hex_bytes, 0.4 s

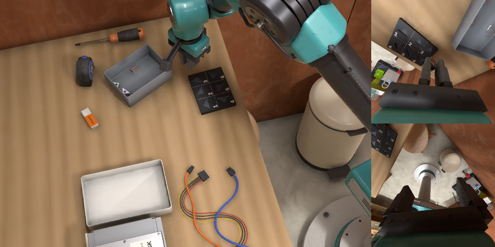R 215 853 897, 0 100 0, 41 0 91, 94. L -33 1027 779, 1 100 0, -73 0 68, 13. Camera 1128, -4 87 50, 100 4 0

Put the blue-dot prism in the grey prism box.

8018008008008008000009A5BAF831805801973E88
